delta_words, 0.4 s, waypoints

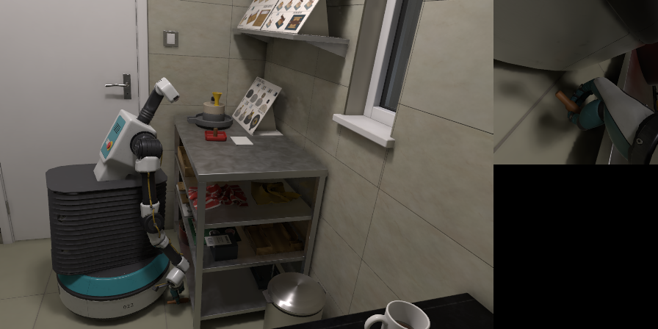R -256 1368 1454, 26 96 -8, -37 18 91, 18, tips 16 33 124, 23 67 125, 6 65 125, -10 41 57, -21 41 52. Base. Camera 1390, 3 36 93, 100 -8 0

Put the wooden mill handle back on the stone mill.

R left 8 up 20 near 16 tipaway 0 close 14t502517494i499489498m500491497r499502499l500501499 B500500500
